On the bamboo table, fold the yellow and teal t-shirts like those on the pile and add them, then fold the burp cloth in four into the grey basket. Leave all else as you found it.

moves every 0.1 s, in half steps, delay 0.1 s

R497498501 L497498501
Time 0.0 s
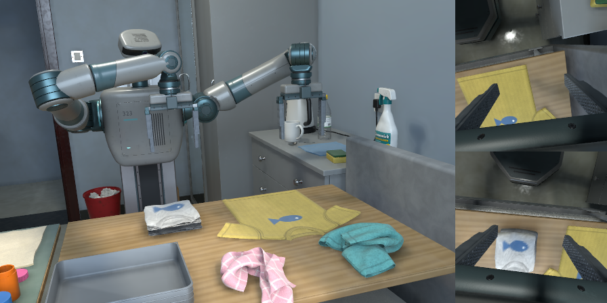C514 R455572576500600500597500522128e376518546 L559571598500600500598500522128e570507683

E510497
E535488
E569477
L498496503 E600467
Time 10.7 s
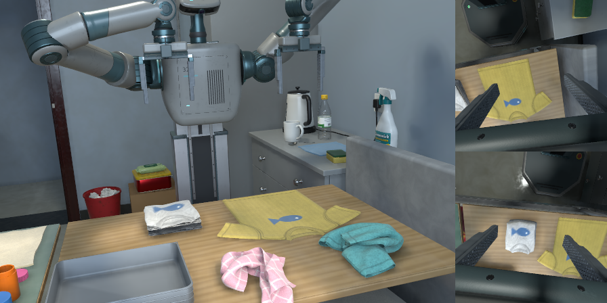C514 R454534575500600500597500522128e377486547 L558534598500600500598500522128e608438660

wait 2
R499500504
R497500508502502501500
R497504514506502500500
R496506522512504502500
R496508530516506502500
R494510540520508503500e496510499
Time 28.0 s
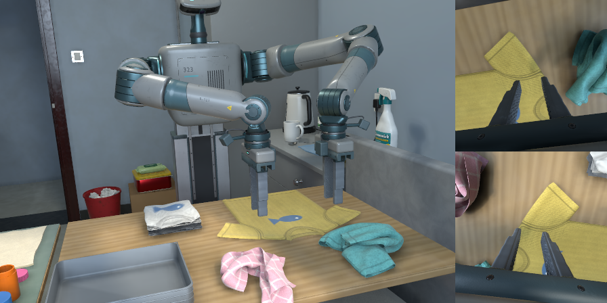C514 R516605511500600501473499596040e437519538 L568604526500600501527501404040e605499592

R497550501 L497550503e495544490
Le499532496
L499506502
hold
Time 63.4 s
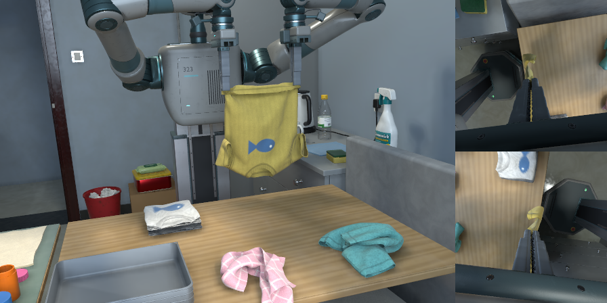C514 R497527576500600500474500596003e418466547 L553527591500600500527500404004e623464640

hold
hold
hold
hold
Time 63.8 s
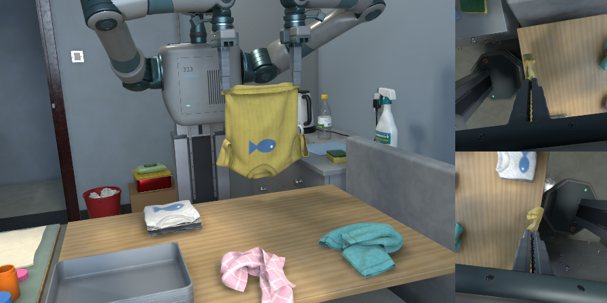C514 R497527576500600500474500596003e418466547 L553527591500600500527500404004e623464640

hold
hold
hold
hold
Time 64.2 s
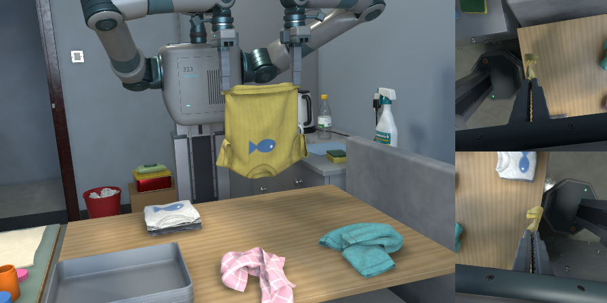C514 R497527576500600500474500596003e418466547 L553527591500600500527500404004e623464640

hold
hold
hold
hold
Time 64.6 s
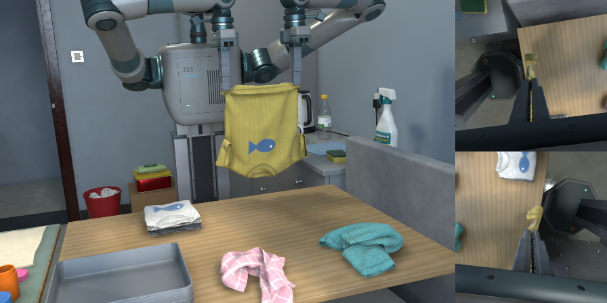C514 R497527576500600500474500596003e418466547 L553527591500600500527500404004e623464640

hold
hold
hold
hold
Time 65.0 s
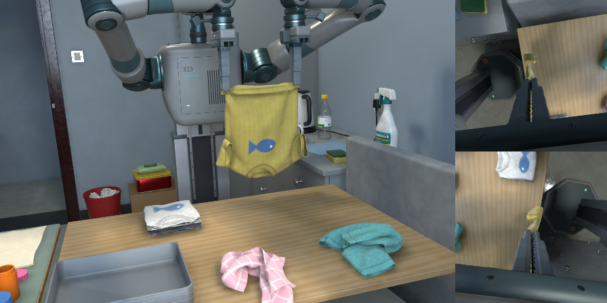C514 R497527576500600500474500596003e418466547 L553527591500600500527500404004e623464640

hold
hold
hold
hold
hold
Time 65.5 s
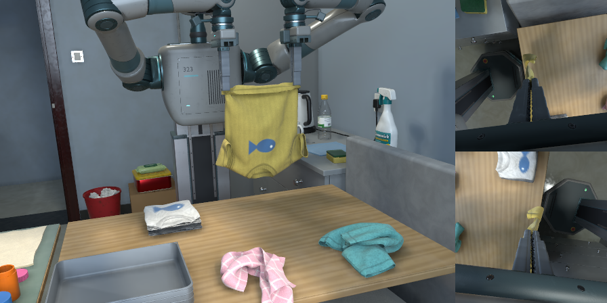C514 R497527576500600500474500596003e418466547 L553527591500600500527500404004e623464640

hold
hold
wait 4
R493498513504500501500 L495498513504500501500
R489498526508498503500 L491498526508500503500
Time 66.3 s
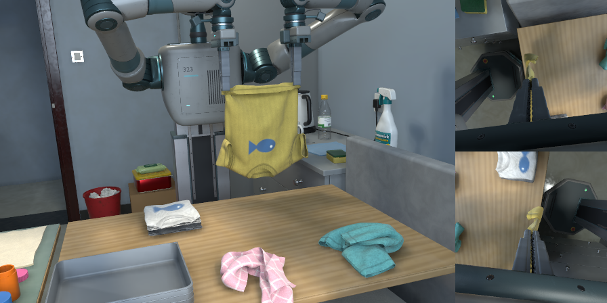C514 R497527576500600500474500596003e418466547 L553527591500600500527500404004e623464640

R485500543516498503500 L487500544516500503500
R480504557521498505500 L483502560521500505500
R477510564527500507500 L480508567527500507500e501506496
R477518564531500509500 L480516567531500509500e503510492
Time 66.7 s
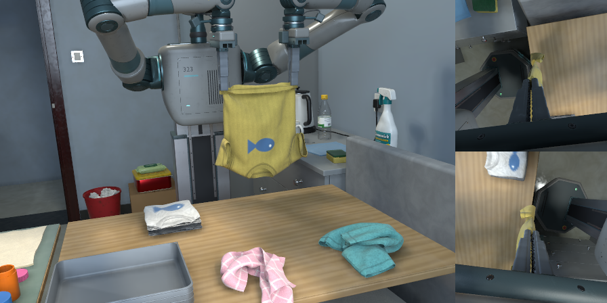C514 R495528583497600508473492596003e418467546 L552528598498600508527509404004e623464640

R481530555527500507500 L482530557527500507500
R485544543520500505500 L487544544520500505500
R489556530514500503500 L489556530512500502500
R493560521 L492560523508500503500
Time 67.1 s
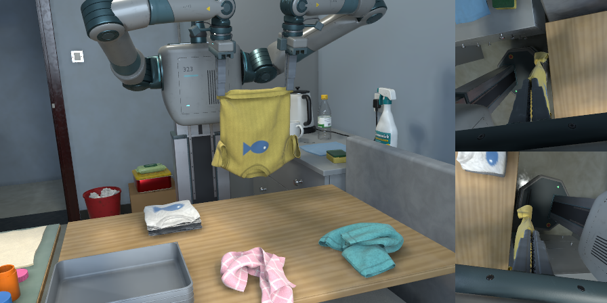C514 R493533591494598521473478594003e419473544 L549533606494597522526523406004e624466639

R493554513506500502500 L493552514506500502500
R495542509504500501500e501528490 L495542509
R496526505e499514496 L496526505502500501500
Re497508497 L497512503
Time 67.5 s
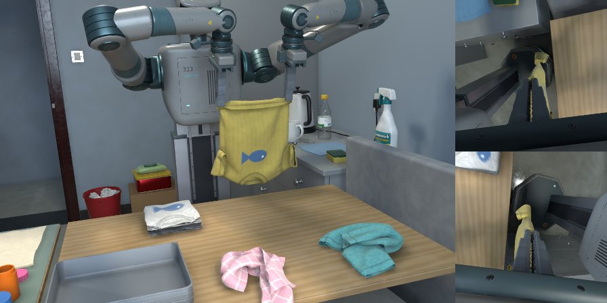C514 R492541593493597525474474593003e420479541 L549541608493597525526526407004e625471637

hold
hold
hold
hold
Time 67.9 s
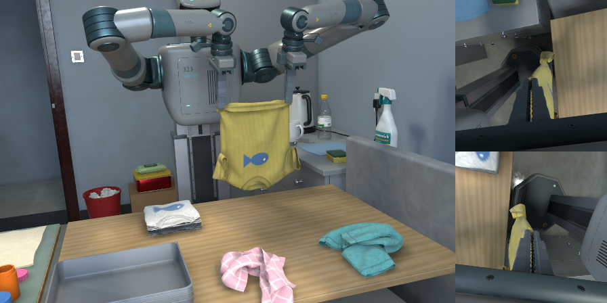C514 R492543593493597525474474593003e420480541 L549543609493597525526526407004e625472636

hold
L497498501
hold
hold
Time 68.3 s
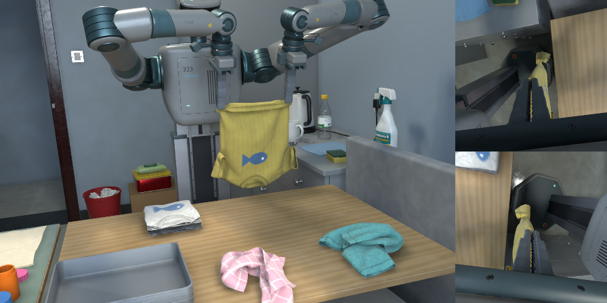C514 R492543593493597525474474593003e420480541 L549543609493597525526526407004e625472636

hold
L497498501
hold
hold
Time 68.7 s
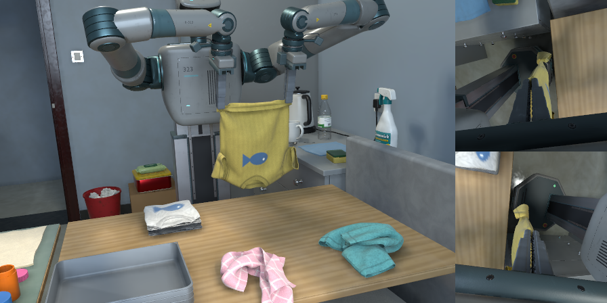C514 R492543593493597525474474593003e420480541 L549543608493597525526526407004e625472636

hold
L497498501
hold
hold
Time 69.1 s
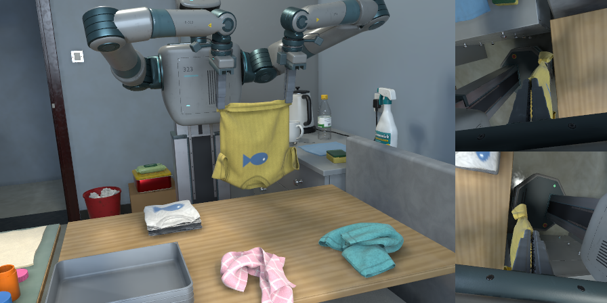C514 R492543593493597525474474593003e420480541 L549543608493597525526526407004e625472636

hold
hold
hold
hold
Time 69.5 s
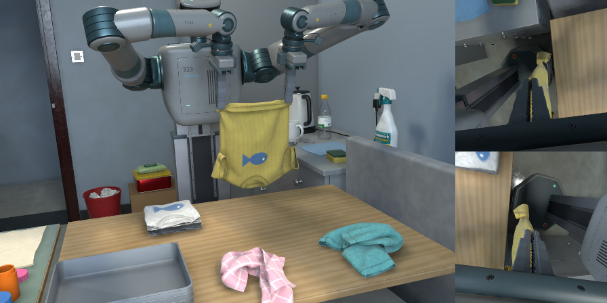C514 R492543593493597525474474593003e420480541 L549543608493597525526526407004e625472636

hold
hold
hold
hold
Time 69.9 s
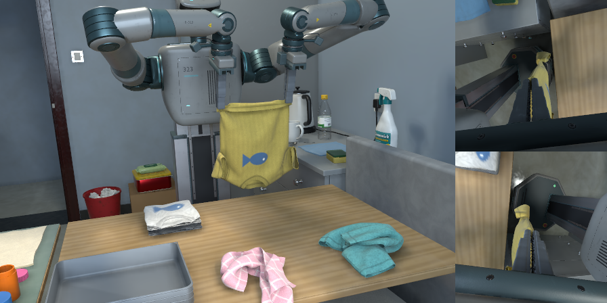C514 R492543593493597525474474593003e420480541 L549543608493597525526526407004e625472636

hold
hold
hold
hold
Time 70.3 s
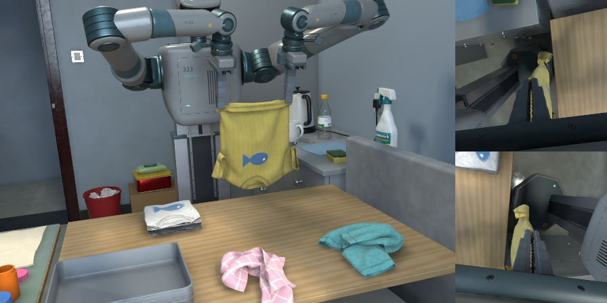C514 R492543593493597525474474593003e420480541 L549543608493597525526526407004e625472636

hold
hold
hold
hold
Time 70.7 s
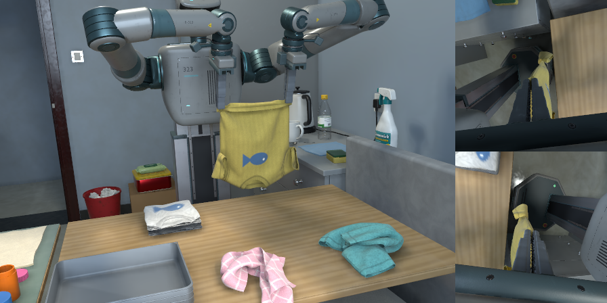C514 R492543593493597525474474593003e420480541 L549543608493597525526526407004e625472636

hold
hold
hold
hold
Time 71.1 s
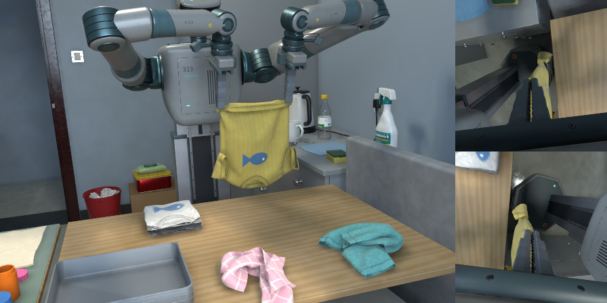C514 R492543593493597525474474593003e420480541 L549543608493597525526526407004e625472636

hold
hold
hold
hold
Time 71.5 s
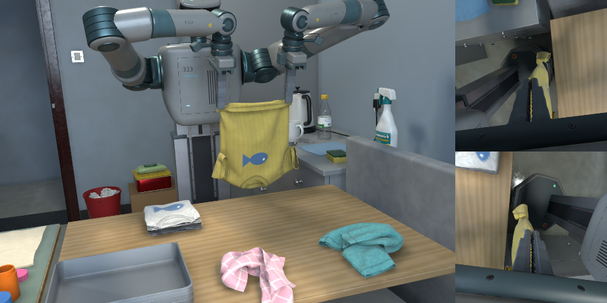C514 R492543593493597525474474593003e420480541 L549543608493597525526526407004e625472636

hold
hold
hold
hold
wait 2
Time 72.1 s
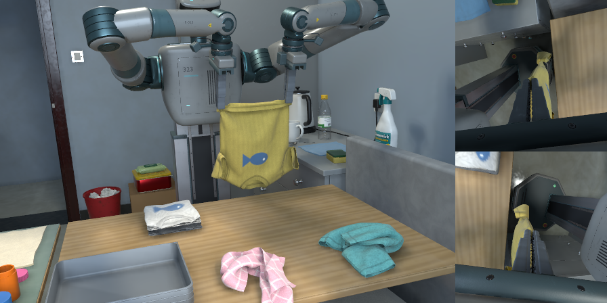C514 R492543593493597525474474593003e420480541 L549543608493597525526526407004e625472636

hold
hold
hold
hold
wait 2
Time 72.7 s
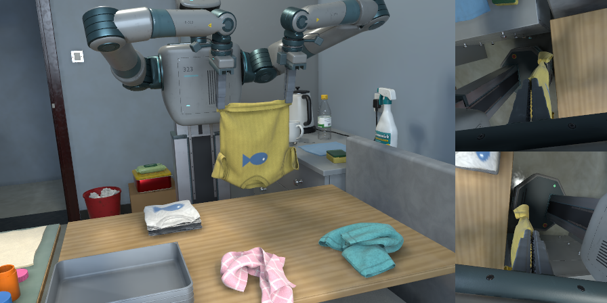C514 R492543593493597525474474593003e420480541 L549543608493597525526526407004e625472636

hold
hold
R501500490 L501500490
R504502476 L504502476e494500487
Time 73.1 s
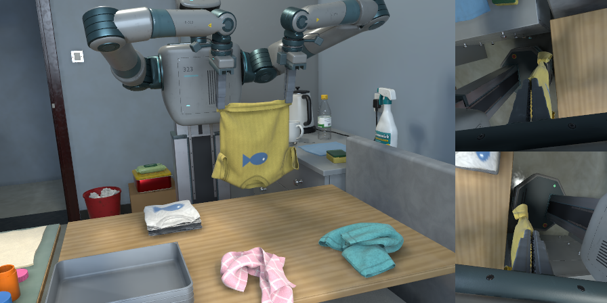C514 R492543593493597525474474593003e420480541 L549543608493597525526526407004e625472636

R509508457 L509508457e493502478
R514512441 L512512441
R515518433 L515518433
R516522429 L518522430
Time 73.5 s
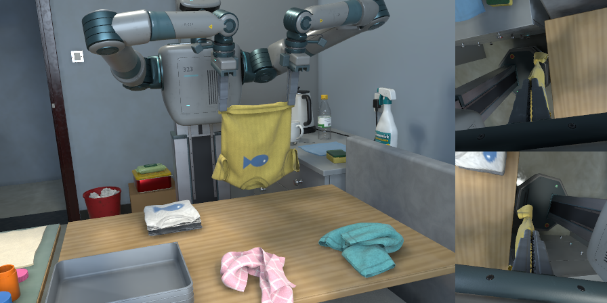C514 R494544586493597525474474593003e419482540 L550544601493596525526526407004e625472634

R516526431499500497500 L518526432
R515530433 L517532434
R516536436 L516538436496500499500e487514464
R514544437 L514542437
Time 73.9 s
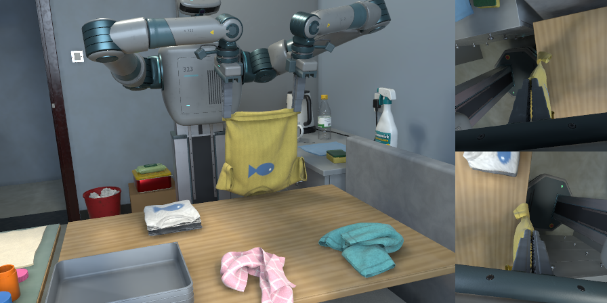C514 R497548575493597525473474593003e419487539 L554549590493596525526527407004e623475628

R513548439496500499500e506530494 L515544440
R512550441 L514548441496500499500
R514548441494500498500 L514550441
R514548441 L514548441494500498500
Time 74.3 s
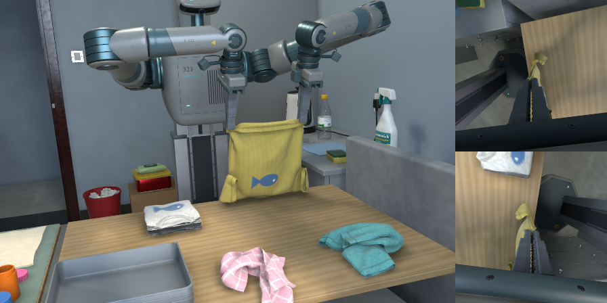C514 R500556565494597524473475593003e420492538 L556556580493597524526525407004e622478623

R514548441494500498500 L514548441
R514550441494502500500 L514548441492500497500
R514550443492502499500 L514550443
R514552443 L514550441492500497500e485522465
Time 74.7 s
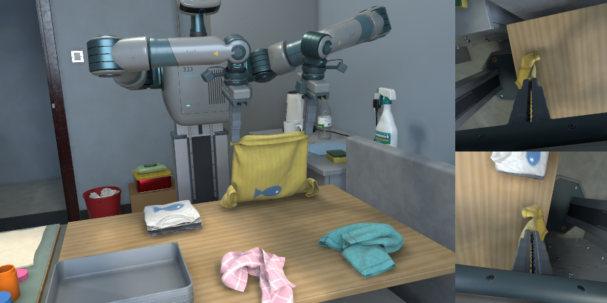C514 R503564555494597522474477594003e421497537 L559564570494597522526523406004e621482617

R514550443492500497500 L516552444492500497500
R514552443 L514552443492500497500
R514552443492500497500e513530498 L514552443492500497500
R514552443492500497500e515528499 L514552443492500497500
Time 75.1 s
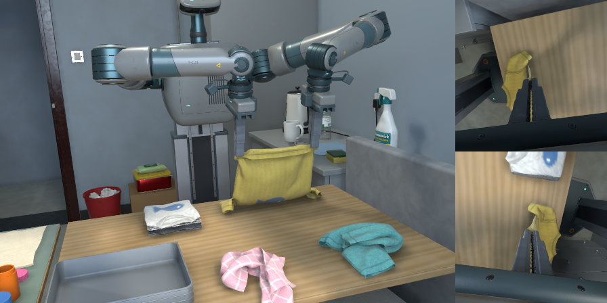C514 R505572547495598520474480594003e423502537 L561572562495598519526520406004e619486612

R514554443492500497500e517526500 L516552444
R514554443492500497500 L515552446494500498500
R514552443492500497500 L515552446492500497500
R514552443 L513552445492500497500
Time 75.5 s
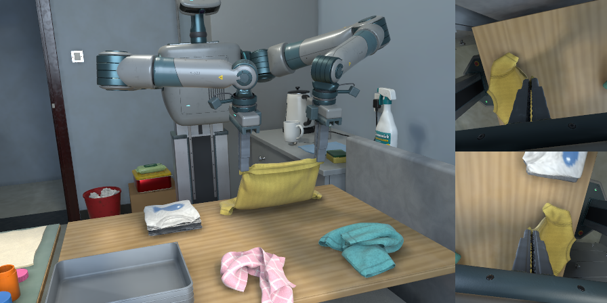C514 R508581536496599516473484595003e426507536 L564581552495599516527517405004e617490607

R513552445492500497500 L514554443492500497500
R514552443492500497500 L514554443492500497500e480530467
R513554445491500497500 L516554444492500497500e478530467
R514554443 L513552445491500497500
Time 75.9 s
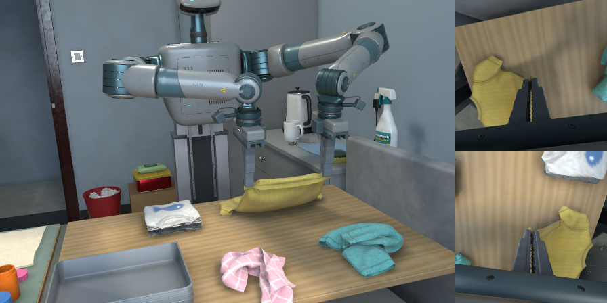C514 R511590527497599513473487595003e429512537 L567590543497599513527513405004e614495602

R513554445491500497500 L515552446491500497500
R513554445490500499500 L513552445491500497500
R513554445490500499500 L515554446492500497500
R513554445492500497500 L513554445492500499500
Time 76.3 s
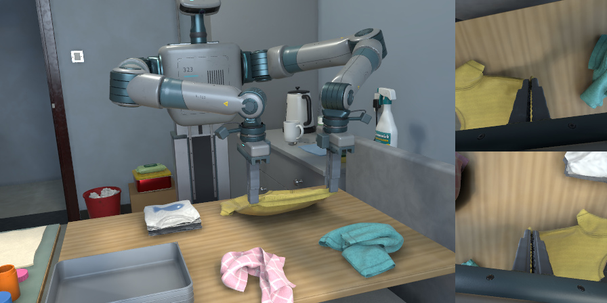C514 R513599518498600509473491596003e433517537 L569599534498600509527509404004e611500598

R513556445492500497500 L513554445491500497500
R511556445491500497500e536534511 L513556445491500497500e472540471
R512556449491500497500e543534511 L512556447491500497500e468538470
R512554449491500497500 L512554449491500497500
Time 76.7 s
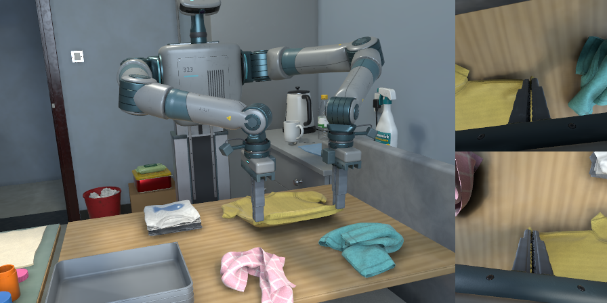C514 R516608509499600505473495596003e438523539 L572608525499600505527505404004e607507593

R509548457491500497500 L511548457
R508538467 L508538467492500497500
R503522480 L505524480
R501510492
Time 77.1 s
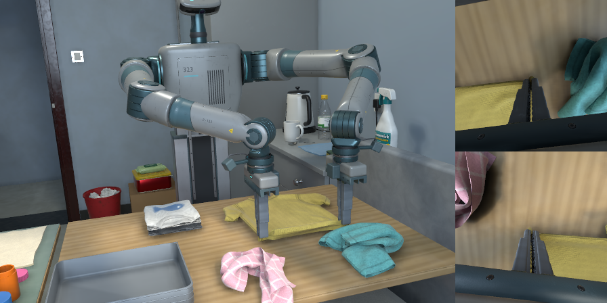C514 R518616502500600502473499596003e443528540 L574616518500600502527502404004e604512589

hold
hold
R497500501498500499500
hold
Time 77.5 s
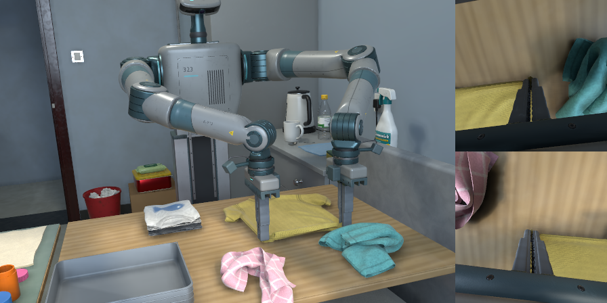C514 R518617502500600501473499596003e444529541 L574617517500600500527500404004e603513589

R497498501
R497496501500500500530 L499496502500500500529
R499490496 L499490496
R501478490500500500526 L501480490500500500532
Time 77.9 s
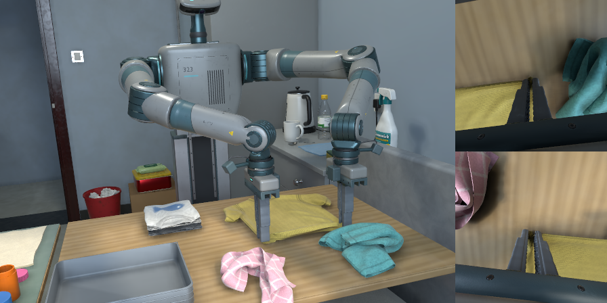C514 R518617502500600500473500596028e444529541 L574617517500600500527500404022e603513589

R501456490 L500456489
R498436493 L498434493
R494420500 L500418500e504460506
R490414505 L502414507e506452508
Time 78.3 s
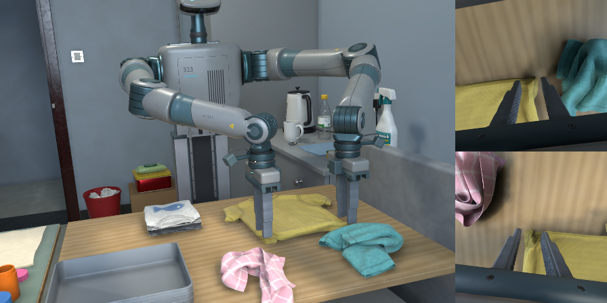C514 R518611500500600500473500596038e444526541 L574611515500600500527500404039e603511589

R481414510 L505416515
R471420515e464448489 L509418522
R460424522 L512424532
R452428528 L514428539
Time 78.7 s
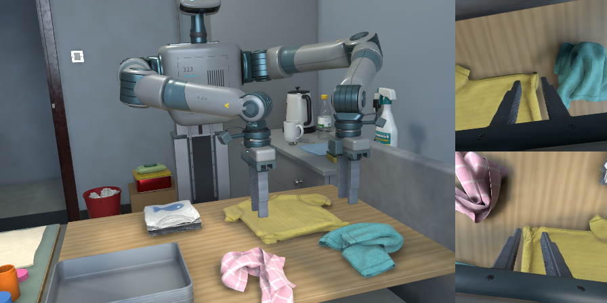C514 R515597501501600500473500596038e440518539 L576598518500600500527500404039e606503592

R446436532 L516436546
R444442533 L517440548
R448452533 L514452543
R458464528 L511462536
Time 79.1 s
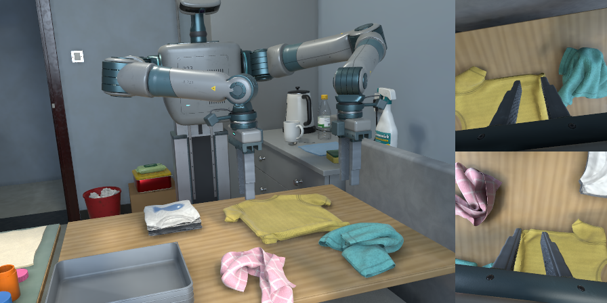C514 R509589505501600500473501596038e429511537 L578589523500600500527500404039e611496599

R472478520 L506476525
hold
hold
hold
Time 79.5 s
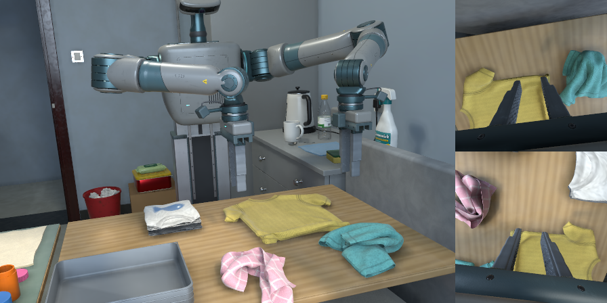C514 R503584508501600500473500596038e423508536 L580584528500600500527500404039e614494603

hold
R495498513500508500500 L489498500500506500500
R493498525500516500500 L480498497500516500500
R490500541500526500500 L464500494500526500500
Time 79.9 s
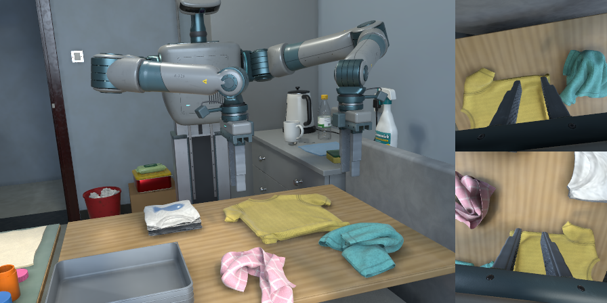C514 R503584509500600500475500597038e422508536 L579584528500600500526500403039e614494603

R487502555500534500500e483494500 L454502492498536499497e476502472
R487504561500540500500 L446504490498540499500
R487504566500544500500 L443506488500544500500
R486506563500544500500 L439506487500544500500
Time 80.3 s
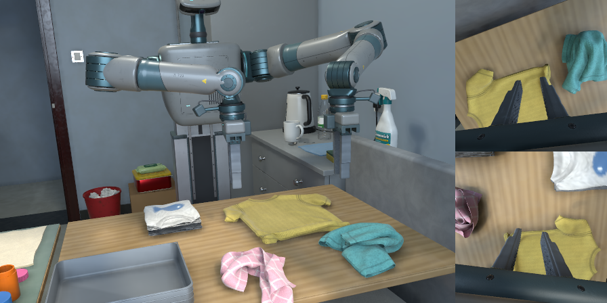C514 R502585517500600500493500600038e419507536 L572585526500600500507500400036e611494600

R487508561500544500500 L439510487500544500500
R488510557502544501500 L437512486500544500500
R489512555502546501500 L437514486500544500497
R488514553502546501500 L434516487500546500500e461514461
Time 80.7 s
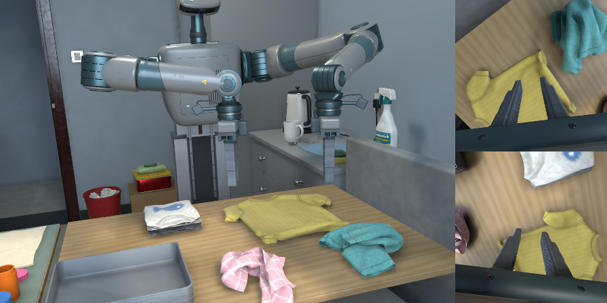C514 R500586526500600499517501598038e416506536 L563587524500600500482500402036e607496595

R489516549500546500500 L435520486499546502497e459514460
R488518547500544500500 L435520486497544501500
R490518545501544498500 L435522486498544499500
R492520542503544499500e494508500 L435524486500544500500
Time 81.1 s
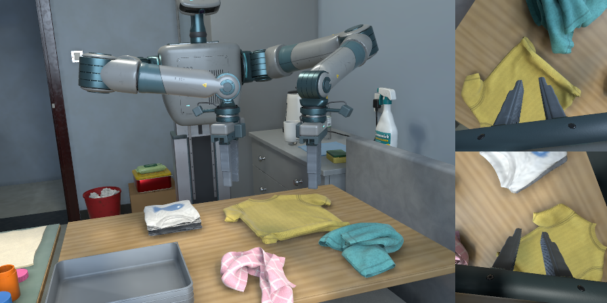C514 R498589534500600499542501591038e415507536 L553590521500600500459500409031e601497589

R492520540500544500500 L433526485500544500497
R492522535500544500500 L433526485500544500500
R492522533500544500500 L434526483498544499500e448522460
R493524532500544500500 L431528484499546502500
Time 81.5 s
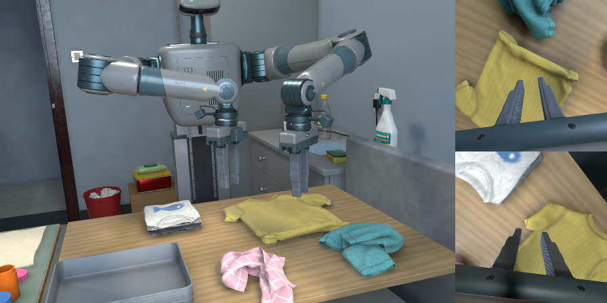C514 R497592540500600499562500578038e414508536 L543594519500600500438501422028e594501583

R493526527502544501497 L429528484499546502500
R493528525502544501500 L429530484499544502500
R495528521500544500500 L429532484498544499497
R495534521500544500500 L424534480498544499500
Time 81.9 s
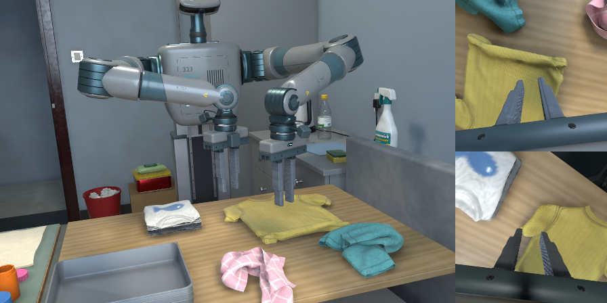C514 R496597544500600500580500561035e414511536 L532599516500600500420500440028e586505577

R495540520500544500500 L419540478498544499500e425538461
R495552515500544500500 L423552479500544500500e426544463
R496560511500542500500 L436562482500540500500e433546472
R497564508500530500500 L461566490500530500500
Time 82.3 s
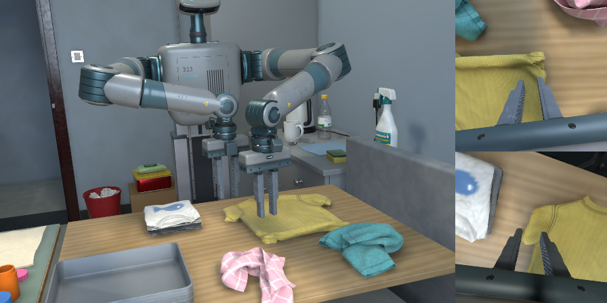C514 R496604546499600500592500539035e414515536 L520606512500600500408500461025e576510572

R499560504 L480562495
R499542502 L494542500
hold
L499506502
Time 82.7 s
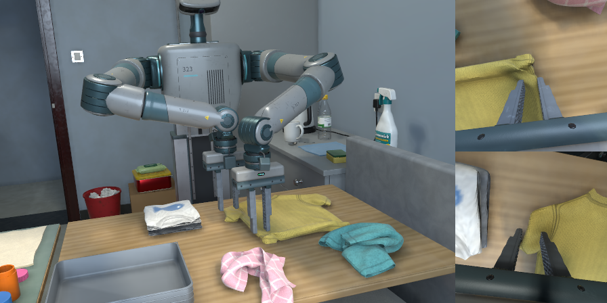C514 R495613547499600500595501530035e415522536 L516616511500600501405501470025e570517569

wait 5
R501498503 L501498503
hold
hold
R503512503 L503502503
